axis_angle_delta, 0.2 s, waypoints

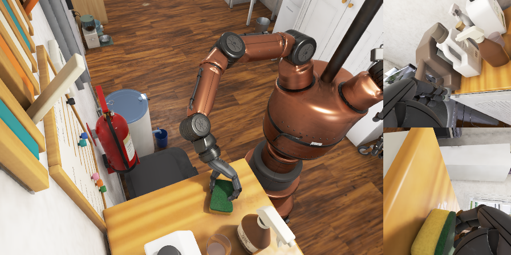R 645 -250 19, 61 16 -78, -14 99 10, 46, tips 12 9 105, 18 69 106, 3 68 105, -11 62 102. L 512 20 301, 0 0 -100, -100 0 0, 81, tips 13 10 103, 18 -89 104, 3 -89 105, -11 -90 102. Camera 965 -249 739, -56 -20 -80, -38 93 4

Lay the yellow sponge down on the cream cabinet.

right position: 1.4 -2.6 -0.1; rotation: -0.78 -0.04 -0.63 0.3; gripper: 3.1; thumb: 0.0 0.3 0.0; index: 0.0 -0.3 0.0; middle: 0.0 -0.3 0.0; ring: 0.0 -0.1 0.0
left position: 0.1 0.0 0.0
